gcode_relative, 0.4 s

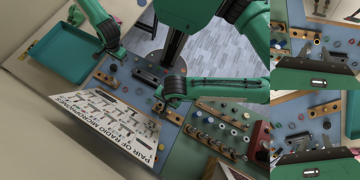R 520 -154 180, -1 -1 -100, -5 -100 1, 50. L 583 164 152, 0 1 -100, -1 -100 -1, 50. Base. Camera 766 138 745, -26 -21 -94, -53 84 -4

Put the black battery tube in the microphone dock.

T1 G91 G1 X64.7 Y-7.2 Z-34.5 A-0.2 B0.0 C2.0 S49.9
T2 G91 G1 X3.1 Y-4.8 Z-15.2 A-0.1 B-0.2 C0.9 S50.1
